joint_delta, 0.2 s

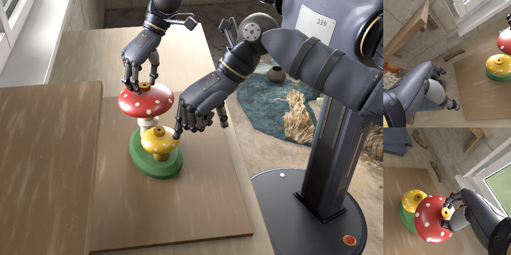R joints 111 48 -106 116 70 -62 60, 539 -145 217, 1 0 -100, 97 25 1, 34, tips 15 23 124, 24 71 125, 6 71 125, -10 40 63, -21 39 59. L joints 101 46 -83 112 72 -80 58, 541 139 275, 0 0 -100, -98 18 0, 62, tips 15 7 124, 15 -97 126, 6 -43 74, -10 -40 66, -22 -39 60. Torso joints 621. Base. Camera 859 674 793, -38 -67 -64, -87 50 -1

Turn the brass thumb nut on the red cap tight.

R480536514459633603188499t500500500i500500500m500500500r500500502l501500500 L499500499500499501500501t500500500i499497499m499500500r500500500l500500499 B500500500
